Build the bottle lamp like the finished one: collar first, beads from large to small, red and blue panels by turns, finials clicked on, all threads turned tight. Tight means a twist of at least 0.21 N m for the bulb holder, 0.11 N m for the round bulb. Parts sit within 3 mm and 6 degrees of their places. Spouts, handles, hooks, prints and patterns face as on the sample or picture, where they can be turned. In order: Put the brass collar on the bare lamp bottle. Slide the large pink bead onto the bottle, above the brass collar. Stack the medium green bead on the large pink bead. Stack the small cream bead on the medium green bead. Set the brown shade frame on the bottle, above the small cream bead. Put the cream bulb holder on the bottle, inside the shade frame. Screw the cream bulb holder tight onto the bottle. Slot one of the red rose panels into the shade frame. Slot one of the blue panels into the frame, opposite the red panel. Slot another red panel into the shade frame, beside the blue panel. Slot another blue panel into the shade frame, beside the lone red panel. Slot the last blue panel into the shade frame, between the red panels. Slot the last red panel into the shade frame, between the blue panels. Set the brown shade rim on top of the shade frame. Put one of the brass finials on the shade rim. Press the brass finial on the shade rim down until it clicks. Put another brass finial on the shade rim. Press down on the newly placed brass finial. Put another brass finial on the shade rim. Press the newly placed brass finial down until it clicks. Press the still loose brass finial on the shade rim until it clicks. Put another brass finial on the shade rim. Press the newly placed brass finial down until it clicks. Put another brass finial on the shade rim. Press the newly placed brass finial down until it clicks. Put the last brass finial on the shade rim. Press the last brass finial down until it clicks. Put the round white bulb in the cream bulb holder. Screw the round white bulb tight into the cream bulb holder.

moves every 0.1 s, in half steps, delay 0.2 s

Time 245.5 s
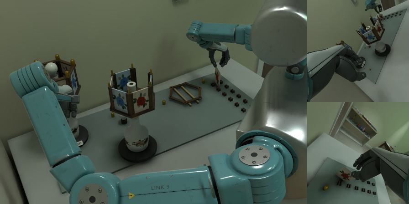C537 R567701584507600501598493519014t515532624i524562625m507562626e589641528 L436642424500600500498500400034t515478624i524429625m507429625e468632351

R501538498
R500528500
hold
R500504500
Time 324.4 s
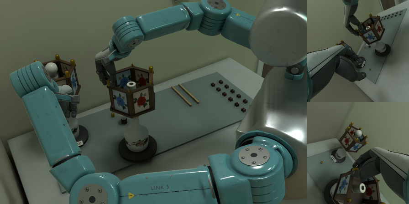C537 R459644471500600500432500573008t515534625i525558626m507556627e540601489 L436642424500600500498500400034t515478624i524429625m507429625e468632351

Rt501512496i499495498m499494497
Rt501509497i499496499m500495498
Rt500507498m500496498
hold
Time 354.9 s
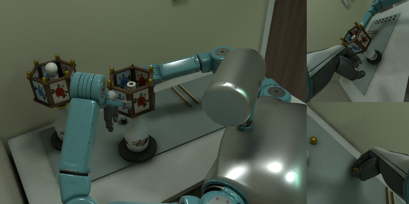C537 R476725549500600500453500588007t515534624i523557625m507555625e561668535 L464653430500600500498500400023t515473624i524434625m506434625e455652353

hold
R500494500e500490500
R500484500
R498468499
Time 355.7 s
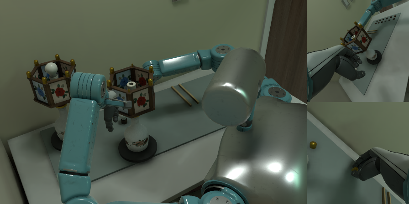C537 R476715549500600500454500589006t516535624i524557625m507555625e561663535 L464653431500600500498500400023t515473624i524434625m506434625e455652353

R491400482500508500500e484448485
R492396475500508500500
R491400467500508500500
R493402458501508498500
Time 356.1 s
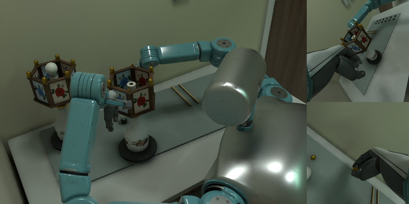C537 R474695546500600500458500591006t516535624i524557625m507555625e558654532 L464653430500600500498500400023t515473624i524434625m506434625e455652353

R495404449501508498500
R498408442500508500500e475448467
R501414439500508500500e478448464
R505416434500508500500e479452462
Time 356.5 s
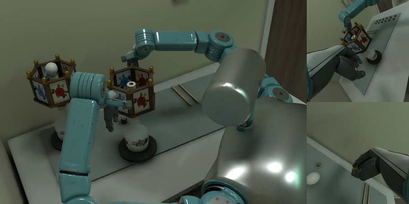C537 R473675535500600500464500593006t516535624i524557625m507555625e553644526 L464653431500600500498500400023t515473624i524434625m506434625e455652353

R507418431500508500500e483446458
R510420431500508500500e495428449 L500502500
R510418431500510500500e499418438
R510418431500510500500e496428432
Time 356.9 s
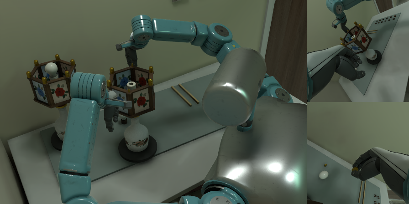C537 R474659523500600500469500595006t516535624i524557625m507555625e550631517 L464653431500600500498500400023t515473624i524434625m506434625e455652353

R507422431498508499500e490446433
R505430437498506499500
R502440440500506500500
R499464450
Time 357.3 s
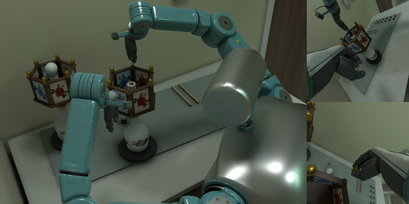C537 R476643508500600500475500597006t516535624i524557625m507555625e548619503 L464653431500600500498500400023t515473624i524434625m506434625e455652353

R495490462500502500500
R495506481
R498512493
R500510500t499505499i499496499
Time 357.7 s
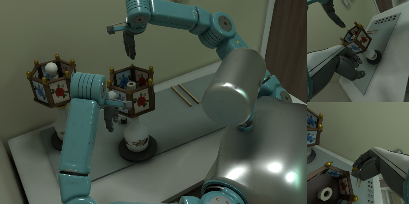C537 R476637499500600500477500597006t516535624i524557625m507555625e545617497 L464653430500600500498500400023t515473624i524434625m506434625e455652353

hold
hold
hold
Rt501507498i499497499m499498499
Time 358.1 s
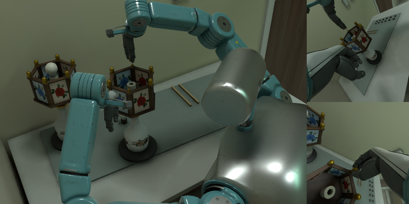C537 R476638499500600500477500597007t515534624i524557625m507555625e545618498 L464653431500600500498500400023t515473624i524434625m506434625e455652353

hold
hold
R500502500503500500500
R500506500506500499500
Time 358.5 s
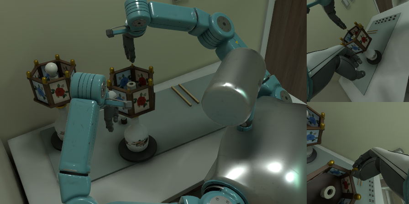C537 R476638499500600500477500597006t515534624i524557625m506555625e545618498 L464653430500600500498500400023t515473624i524434625m506434625e455652353

R501512498507500498500
R501514498507500498500
R500516500506500499500
R500516500
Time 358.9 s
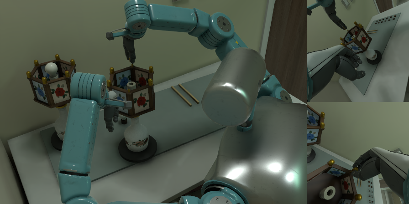C537 R476640499501600504477496597006t515534624i524557625m506555625e545618498 L464653430500600500498500400023t515473624i524434625m506434625e455652353

R500516500
R500516500
hold
R500504500i499495498m500497499
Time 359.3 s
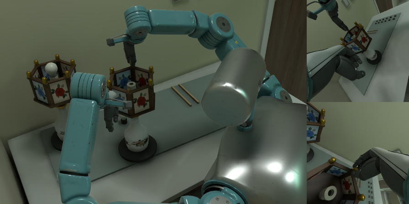C537 R476643499501600506477495597006t515535624i524557625m506555625e545619500 L464653431500600500498500400023t515473624i524434625m506434625e455652353

hold
hold
Rt500503499i500498499m500499499
Rt500501500i500501500m500501500
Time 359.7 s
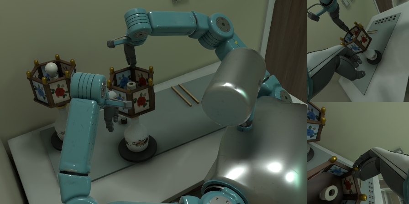C537 R476644499501600505477495597006t515535624i523557625m506555625e545619500 L464653431500600500498500400023t515473624i524434625m506434625e455652353

Rt500499500
Rt500498500i500502500m500502500
Rt500497500i500502500m500502500
Rt500497500i500503500m500503500
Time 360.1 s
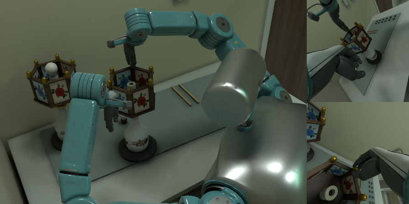C537 R476644499501600505477495597008t515534624i524558625m506556625e545619500 L464653430500600500498500400023t515473624i524434625m506434625e455652353

Rt500494500i500507500m500511500
Rt500496500m500509500
hold
Rm500501500
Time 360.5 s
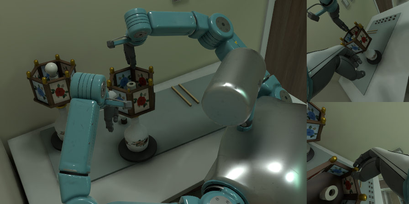C537 R476644499501600505477495597022t515528624i524565625m506565625e545619500 L464653430500600500498500400023t515473624i524434625m506434625e455652353

R500494500
R500484500
R499474507499500502500
R495468522493500505500
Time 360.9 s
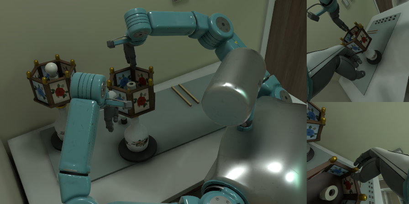C537 R476643499501600505477495597024t515528624i524566625m506567625e545619499 L464653431500600500498500400023t515473624i524434625m506434625e455652353

R494476529491500508500
R496496527491500508500
R496514517493500505500e512504520
R497522507497500503500
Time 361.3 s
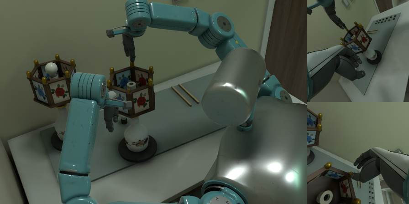C537 R475638503496600500477499597024t515527624i524566625m506567625e546619501 L464653430500600500498500400023t515473624i524434625m506434625e455652353

R499528502t501500500
R497534500
R496536502
hold
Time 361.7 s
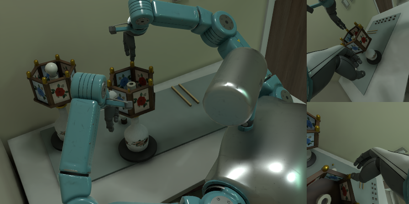C537 R475639504494600498477500597023t515528623i524566625m506567625e548619503 L464653430500600500498500400023t515473624i524434625m506434625e455651353

R492530506t500497502
R492520506t500496502
R492504506t500496503
R493482505t501496502
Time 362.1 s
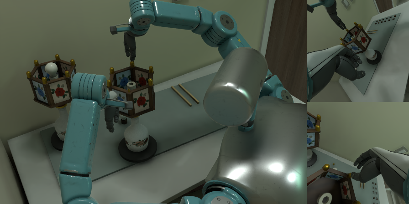C537 R475639504494600497477501597022t515529623i524566625m506567625e547619503 L464653430500600500498500400023t515473624i524434625m506434625e455652353

R497468503
R501464498t501500500
R501478498t500502499
R500492500
